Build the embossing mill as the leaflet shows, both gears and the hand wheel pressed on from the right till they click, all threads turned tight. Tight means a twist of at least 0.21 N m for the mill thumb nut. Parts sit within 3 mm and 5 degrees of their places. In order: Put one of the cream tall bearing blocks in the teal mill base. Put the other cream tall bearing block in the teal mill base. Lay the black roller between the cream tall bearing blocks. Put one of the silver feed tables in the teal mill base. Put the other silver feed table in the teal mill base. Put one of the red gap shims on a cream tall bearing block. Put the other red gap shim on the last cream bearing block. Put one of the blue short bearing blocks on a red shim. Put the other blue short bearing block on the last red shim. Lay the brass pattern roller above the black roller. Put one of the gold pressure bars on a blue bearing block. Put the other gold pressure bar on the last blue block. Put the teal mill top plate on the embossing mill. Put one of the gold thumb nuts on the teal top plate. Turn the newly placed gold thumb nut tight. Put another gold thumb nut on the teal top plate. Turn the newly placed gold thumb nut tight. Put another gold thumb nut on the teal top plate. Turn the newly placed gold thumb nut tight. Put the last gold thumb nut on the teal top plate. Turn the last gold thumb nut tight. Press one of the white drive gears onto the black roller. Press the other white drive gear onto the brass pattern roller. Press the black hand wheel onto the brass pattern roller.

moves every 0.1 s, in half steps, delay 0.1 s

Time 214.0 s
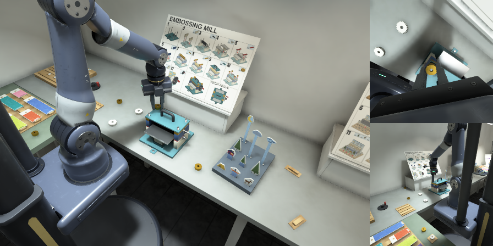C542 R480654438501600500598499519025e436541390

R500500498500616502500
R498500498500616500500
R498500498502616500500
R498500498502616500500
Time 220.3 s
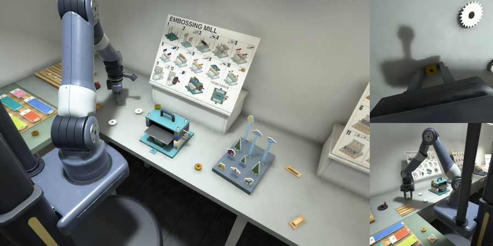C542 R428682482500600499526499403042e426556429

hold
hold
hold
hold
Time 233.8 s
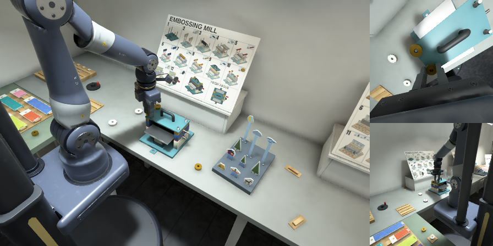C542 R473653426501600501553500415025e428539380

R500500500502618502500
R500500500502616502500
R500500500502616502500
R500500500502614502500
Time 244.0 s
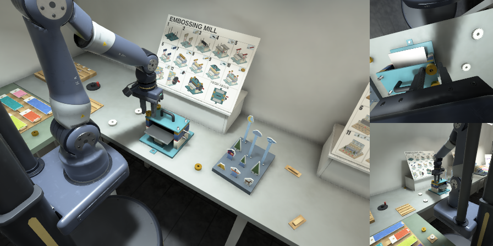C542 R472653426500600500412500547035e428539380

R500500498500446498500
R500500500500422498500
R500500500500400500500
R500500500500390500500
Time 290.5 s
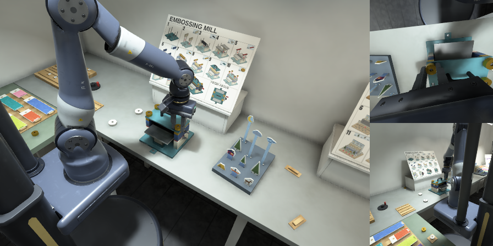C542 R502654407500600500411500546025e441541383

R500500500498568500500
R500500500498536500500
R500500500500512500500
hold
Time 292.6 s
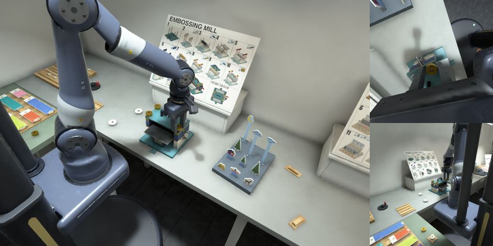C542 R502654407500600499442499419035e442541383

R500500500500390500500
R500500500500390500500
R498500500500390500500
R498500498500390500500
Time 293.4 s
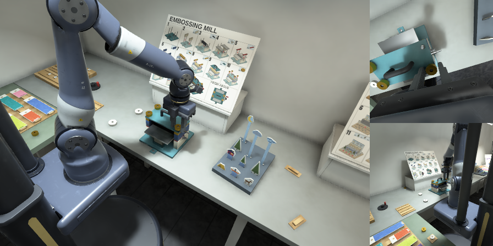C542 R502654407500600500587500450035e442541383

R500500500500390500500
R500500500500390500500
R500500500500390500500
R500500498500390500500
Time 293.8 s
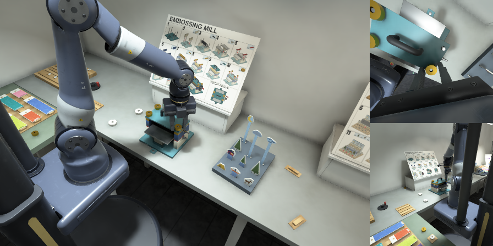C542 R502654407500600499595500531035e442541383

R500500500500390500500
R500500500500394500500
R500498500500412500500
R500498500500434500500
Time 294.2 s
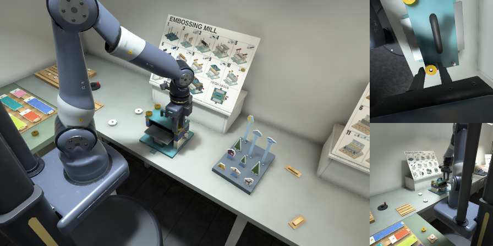C542 R502654407500600499542501591035e442541383

R500500500500464500500
R498500498500488500500
hold
hold
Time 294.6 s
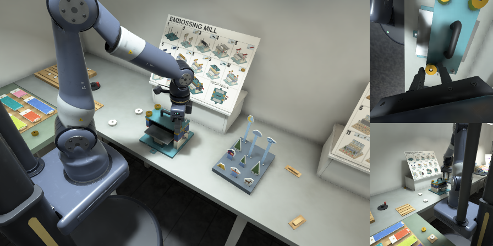C542 R502654407500600499511501599035e442541383

R500500500500500500480
hold
hold
hold
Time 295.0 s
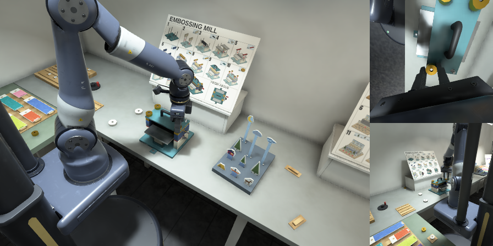C542 R502654407500600499511501599026e442541383

R500500500500506500500
R500500500500528500500
R500500500500552500500
R500500500500580500500
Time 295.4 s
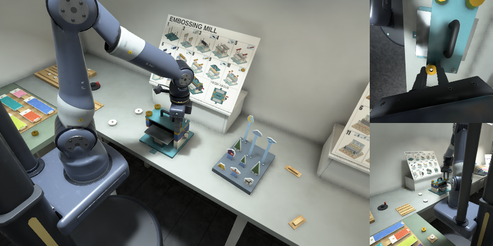C542 R502654407500600499520501598025e442541383

R500500500500602500500
R500500500500610500500
R500500500500610500500
R500500500500612500500
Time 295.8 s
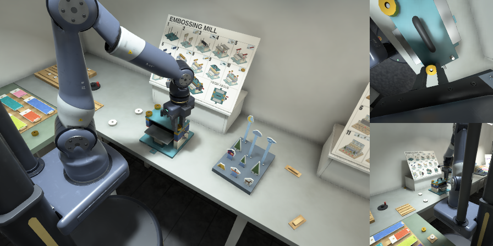C542 R502654407500600499579501561025e442541383

R500500500500612500500
R500500500500612500500
R500500500498612500500
R500500500498612500500
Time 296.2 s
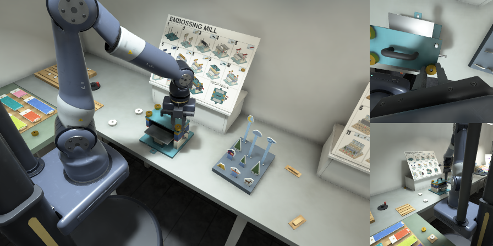C542 R502654407500600500598500481025e442541383

R500500500500612500500
R500500500500612500500
R500500500500612500500
R500500500500612500500
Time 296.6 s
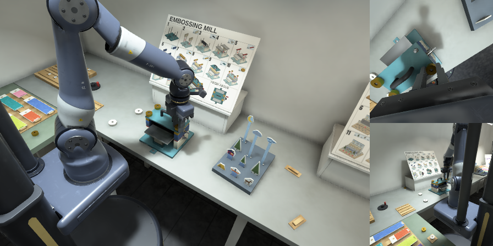C542 R502654407499600500550500413025e442541383

R500500500500612500500
R500500500498612500500
R500500500498612500500
R500500500498612500500
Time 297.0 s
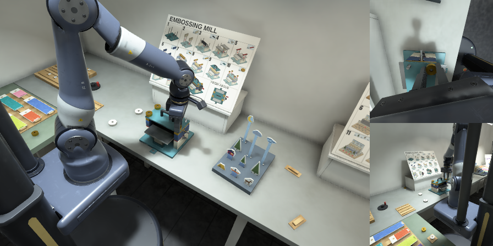C542 R502654407499600500468500405025e442541383

R500500500500610500500
R500500500500592500500
R500500500500572500500
R500500500500556500500
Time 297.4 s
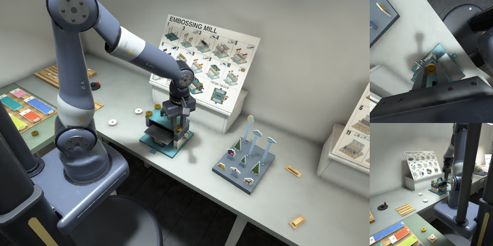C542 R502654407500600500411500455025e442541383

R500500500500544500500
R500500500500528500500
R500500500500516500500
R500500500500510500500
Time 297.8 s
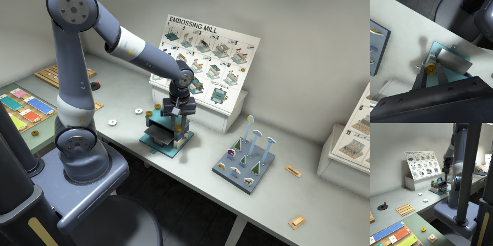C542 R502654407500600500401500484025e442541383

R500500500500510500500
R500500498500512500500
R500500498500510500500
R500500498500508500500
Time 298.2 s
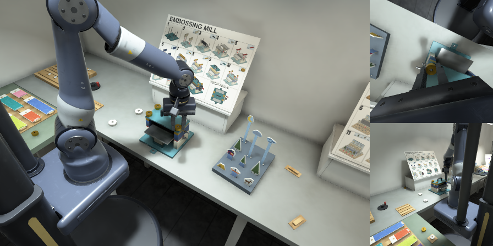C542 R502654407500600500401500490025e442541383

hold
hold
R500500500498504500510
hold
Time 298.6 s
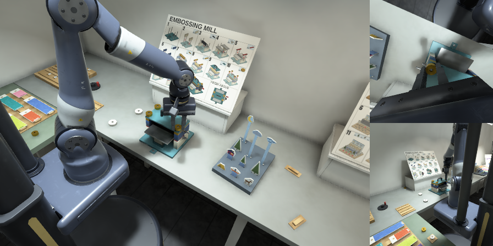C542 R502654407500600500400500491025e442541383

hold
hold
hold
hold
R500484500
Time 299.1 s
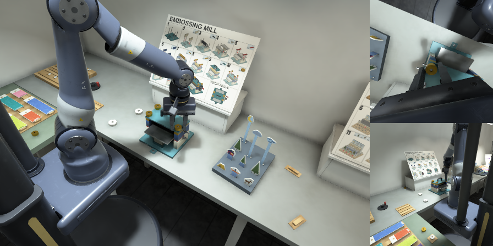C542 R502654407500600499400500493035e442541383

R498466498
R485448495500496500500
R467438491498492500500
R433442490494486499500
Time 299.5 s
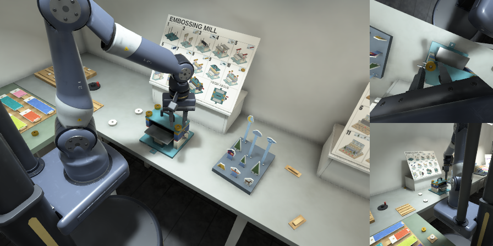C542 R501647407500600499400500492035e436540381

R399458493492480500507
R382478507490476500500
R378496525488472499500
R388512548488470497500
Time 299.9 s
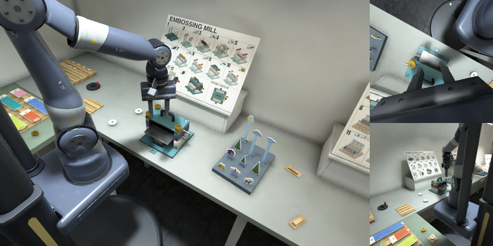C542 R481638406502600494402500478042e416539371

R404524565488468497500
R422534586488466497500
R441540602489464496500
R460542612487464493500
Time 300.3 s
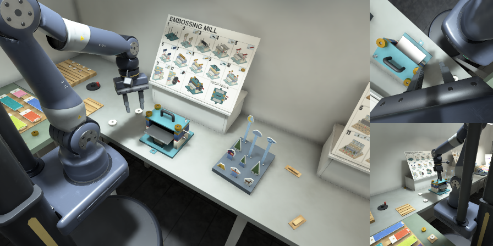C542 R460642420508599485411501455042e418539367

R473542615487462493500
R489542620490462492500
R500540623491462492500
R510540625492460490500
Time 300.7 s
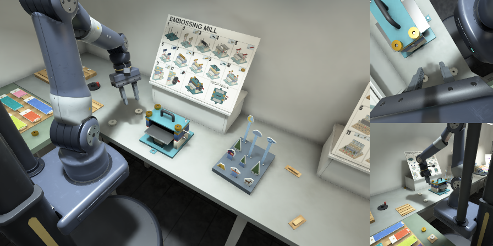C542 R453651445520596479427500432042e427540394

R521538623492462488500
R531534625494464489500
R538532627494464489500
R545530624495464487500
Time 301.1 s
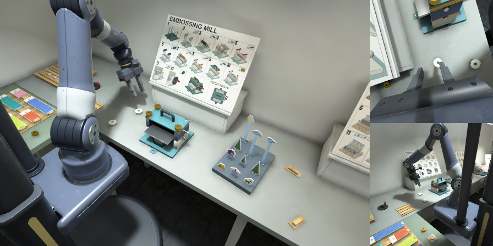C542 R457659472533592480449500414042e429550419

R552528621497466487500
R557524616498470489500
R565524616498472489500
R566524602500476490500
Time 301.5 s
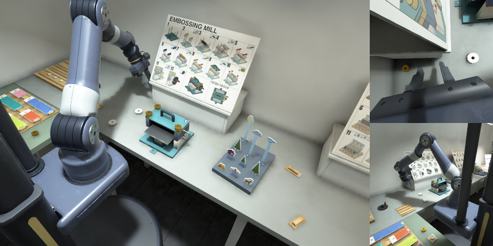C542 R467664499545588486472499404042e431564438

R560524584502480492500
R544526554501486494500
R527526528
R510516510
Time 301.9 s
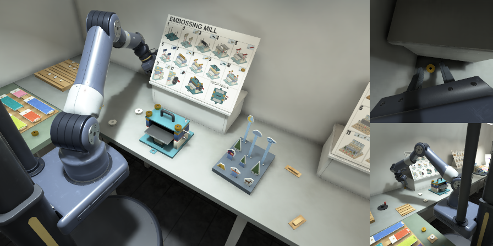C542 R479670517552585492485499401042e436577449

R504506501
hold
R500500498500498500500
hold
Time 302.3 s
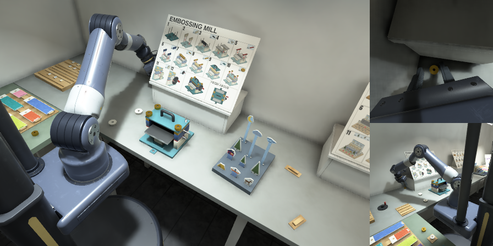C542 R480672518552585493486500401042e436579450

R500498498
hold
hold
R501498496
R501496494
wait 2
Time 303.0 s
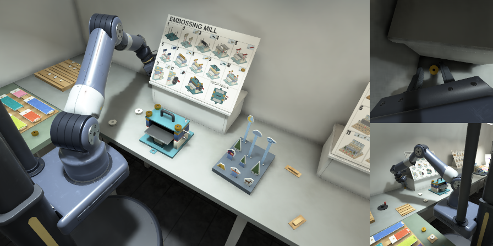C542 R480672518552585493487500401042e436579450

hold
R500508498500496500500
R499516496500492500500
R499528496502486500500
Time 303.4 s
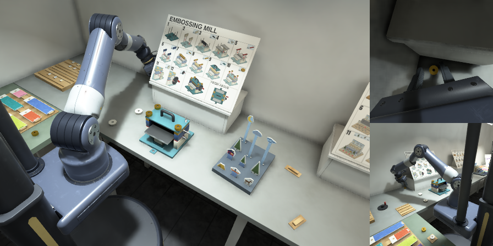C542 R480673518552585494489500401042e437579450

R499534496502484498500
R499532496
R498522498500496500500
hold
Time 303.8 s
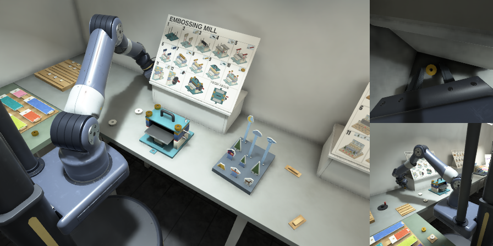C542 R480680518553585499497500400042e437580450

R500500498
R500498498500500500473
hold
hold
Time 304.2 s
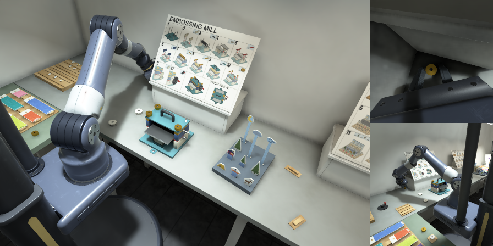C542 R480681518553585499498500400033e437580451

hold
hold
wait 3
R501484496
R499466496
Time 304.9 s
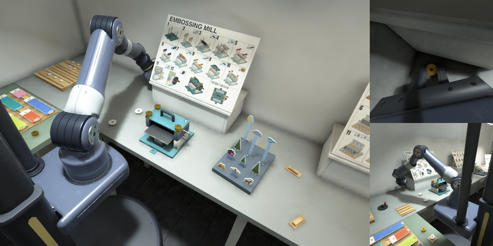C542 R480681518553585499498500400027e437580451

R489436494502494500500
R478410489500486500500
R462394478500476500500
R452396465500468500500
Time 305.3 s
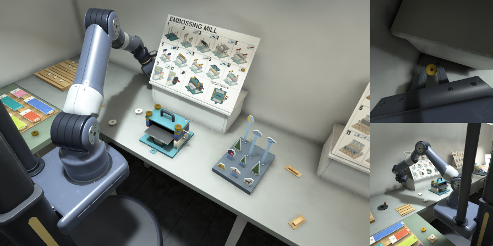C542 R478668517553585502503500400027e435572445

R449396452500462500500
R449400444500458502500
R453404431500454502500
R462412418500452500500
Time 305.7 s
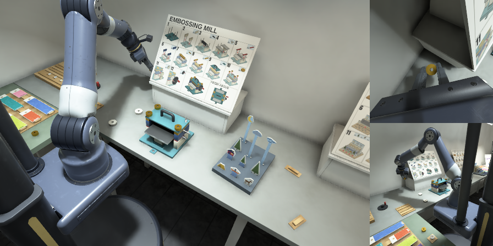C542 R466645508550585517531501405027e429553424

R475422407498450500500
R487432399498446500500
R500448394500446502500
R513460392500446502500
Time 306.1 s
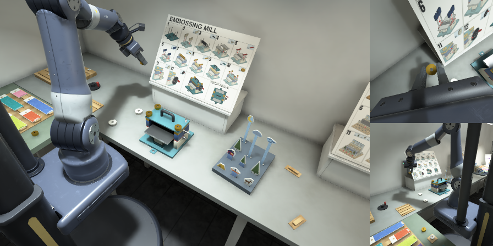C542 R460628488540585535565500424027e426540392

R523476401498452500500
R529488410498456500500
R534494417498456500500
R539500422500458500500
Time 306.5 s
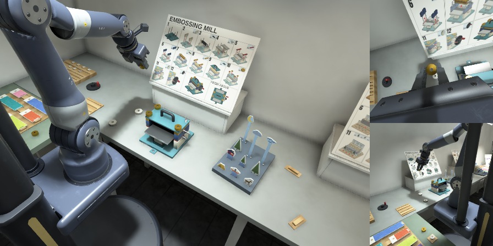C542 R465622466524585547588501453027e419539367

R541506425500460500500
R547510424498458498500
R556516422498456498500
R567522418498454500500
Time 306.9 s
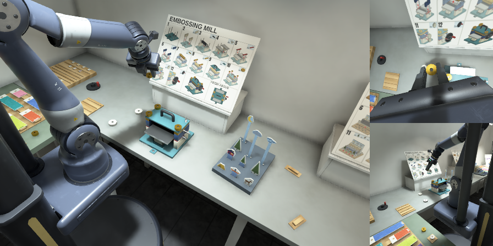C542 R474623449509585552598501483027e412540365

R575530418498452500500
R583538419498452498500
R588548425498456500500
R588554433498462500500
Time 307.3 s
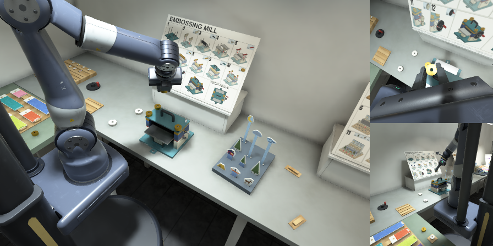C542 R490629431490585552598500518027e425539376

R585562449498466500500
R568562468498474500500
R540552484498484500500
R517538496498490500500
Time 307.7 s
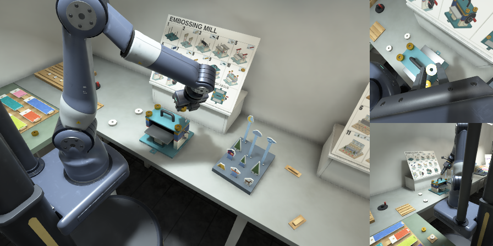C542 R507641420477585548591501542027e451543380

R504518501
hold
hold
hold
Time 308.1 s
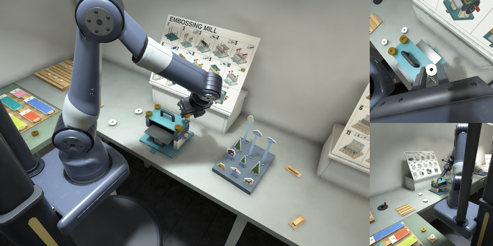C542 R509646419475585547589501545027e457545381

hold
R498500502
hold
hold
R500500500
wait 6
R498506500
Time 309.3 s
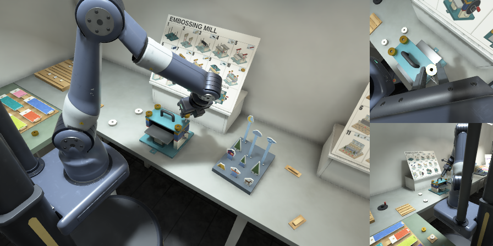C542 R509647420475585547589501546027e457545381

R498514500500498498500
R498518500
R498516500
R500516500
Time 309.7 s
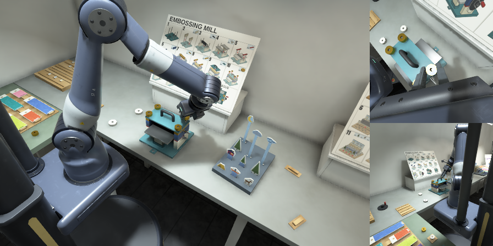C542 R509650420476585546589500546027e458546381

R500516500
hold
hold
R498504500500500500510
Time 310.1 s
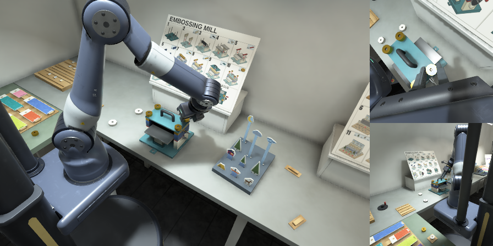C542 R509652420475585547589500546027e460546382

R498502500
R500498500
R500498500497500497500
R500500498485500493500
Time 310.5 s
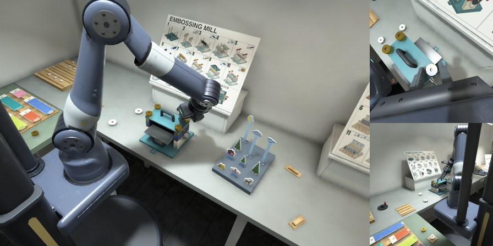C542 R509652420476585547589500546037e460546382

R498502498474500486500
R498502498469500483500
R501502496467500483500
R501502496467500483500
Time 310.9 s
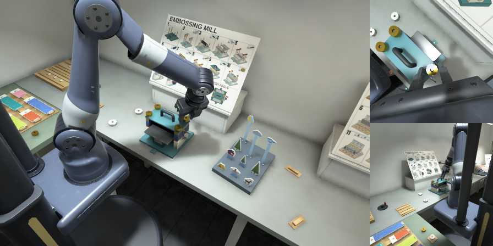C542 R509652420485594529589500546037e454544384

R501502496467500483500
R500504498469500483500
R500502498470500485500
R500500498482502490500
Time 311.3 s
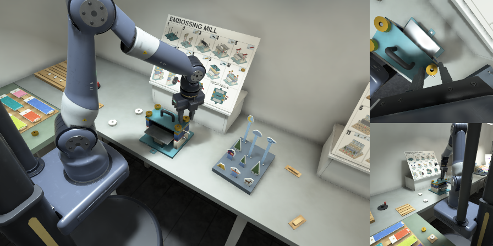C542 R509653419497600505589500547037e450543387

hold
hold
R500500498500500500478
hold
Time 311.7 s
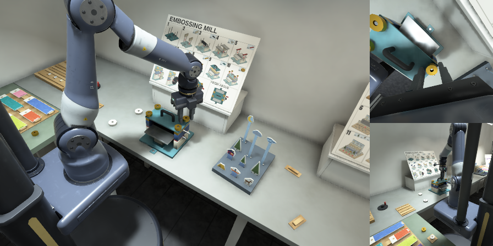C542 R509653419501600500589499546036e448543388

hold
hold
R498500500500504502500
R498500500500526502500
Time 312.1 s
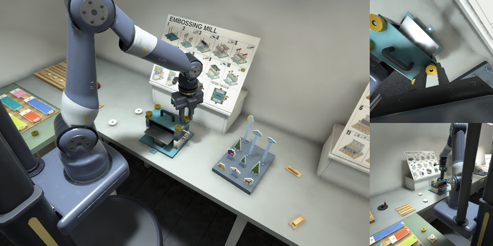C542 R510653419501600500589499546027e449543388

R498500500500554500500
R498500500500582500500
R498500500500606500500
R498500500500614500500
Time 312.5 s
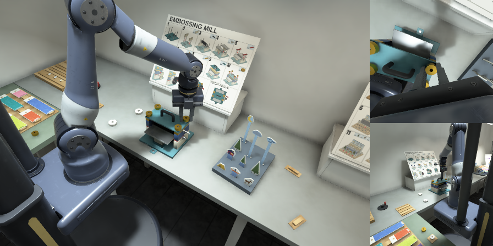C542 R510653419501600499600499498027e449543388

R498500498500614500500
R498500498500616500500
R498500498500618500500
R498500498498614500500
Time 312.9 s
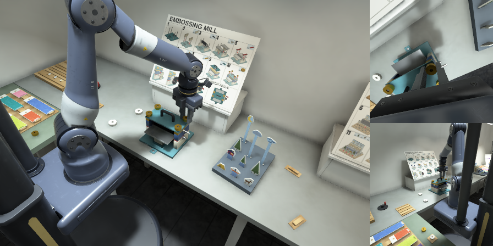C542 R509653419500600499563499422027e449543388

R498500498498616500500
R498500498498616500500
R498500498498616500500
R498500498498616500500
